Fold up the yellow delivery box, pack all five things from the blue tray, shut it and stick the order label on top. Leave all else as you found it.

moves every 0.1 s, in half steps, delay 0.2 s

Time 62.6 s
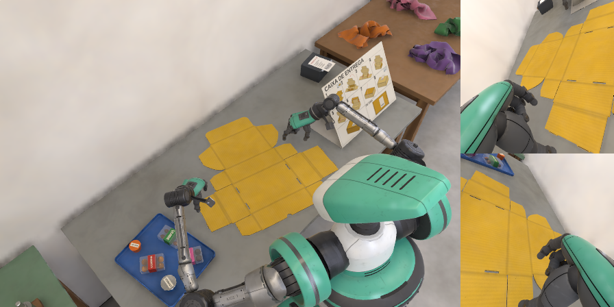C552 R543814513486599499401486496049t515503625i515590625m506543574r490541566l478539559e636790466 L452808440505600507475508404049t515497625i515410626m506456574r490460566l479461559e458791338

R508518515500498500500i500497493 L530532607507538501500t500489497i500508499m500500498r500500498l500500499
R505530515503498500500t500505492i500496493 L524540592507534501500t500499497i500501497m501500500r499500500l500501500
R500542516504498501500i501496493 L516550577504530501500t499500497i500500498m500500501r500500501
R496556515504496501500t500505498i500497501l501501500 L504562561503524500500t500495495i501504498m500500499r500500499l500500499
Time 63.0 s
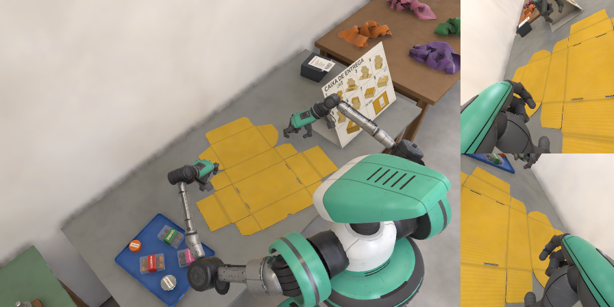C552 R545817517486599499401486494035t515512612i515582613m506544574r490540566l478539560e636790466 L459815466508599510446513417029t516484614i515422615m506456573r490460565l479461559e461796364

R493568518506496500500t501510497i501490499m500500497r500500497l501501498 L495572546503518500500t500501496i500499496m499500500r501500500l500499500
R490576518506498500500t500502499i500498499m500500499r500500499l501500500 L490580536502516501500t500499500i500501499
R490580518506498500500t500505499i501494496m500500498r500500498l500500498 L487582531502514501500t501492499i501508497m500500498r500499498l500500499
R494562513504498501500t500495500i500505498m500500502r500500502l500500501 L492560522502510501500t500501501i500500499m500500501r499500500l500500501
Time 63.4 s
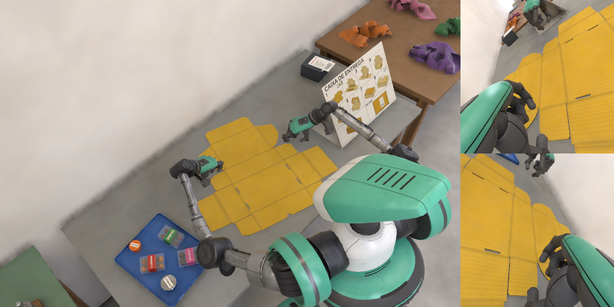C552 R544830521486599502401486491023t516521607i516574611m506544573r490540565l479539559e632793465 L460830478510599510433514427028t515483609i516423611m506456573r490460565l479461559e467795381

R498526506 L498526509t501494498i501506497m501500499r499500499l500500499
Lt500505497i499494498m500500502r500500502l500500501
hold
Rt500499500 L498498499
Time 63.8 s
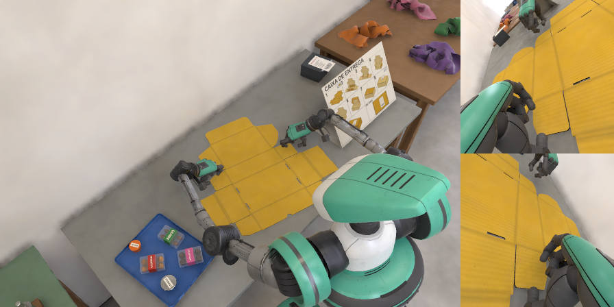C552 R543841523485599504402486490028t516518607i516577608m506544574r490540566l479539559e628797464 L459840482511599509428514432022t516480609i516427608m506456573r490460565l478461559e472793390

Li500498500
R500502500 L500502500
R502512501503502500500 L503514500
R502522501503504500500 L504528498
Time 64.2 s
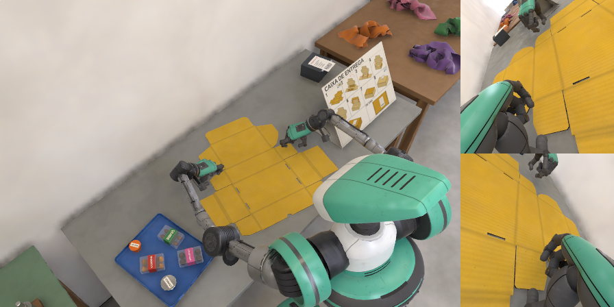C552 R543840523485599505402486490030t516516607i516578608m506544574r490540566l479539559e628797464 L458840482510599510428514432029t516484607i516422608m506456574r490460566l478461560e472793390

R502526501503506500500 L506534500
R502524501503506500500 L504530501
R502514501 L503518500
L500504500
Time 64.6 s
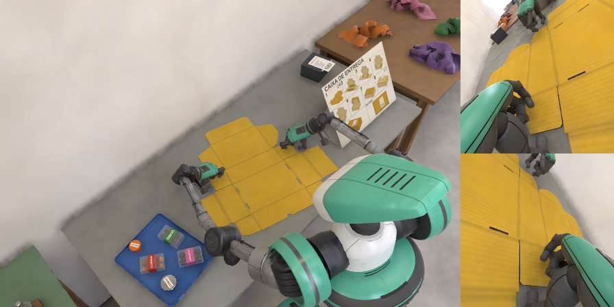C552 R543845524486599507401486493030t516516607i516578608m506544574r490540566l479539559e629798463 L459846482510599509428514432029t516484607i516422608m506456574r490460566l478461560e473794391

hold
hold
hold
R500502500 L500502500
R500504500 L500504500
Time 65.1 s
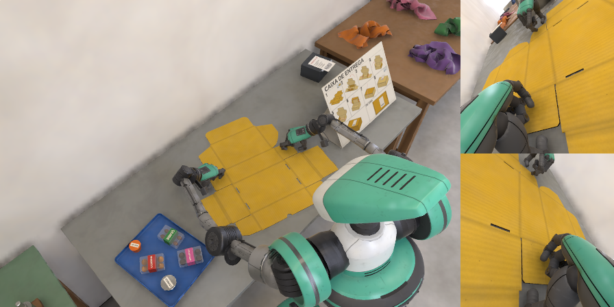C552 R543846524486599507401486494030t516516607i516578608m506544574r490540566l479539559e629799462 L459848482510599510428514432029t516484607i516422608m506456574r490460566l478461560e474794391

R501506498 L500504500
L500504500
L500506500
R500506500
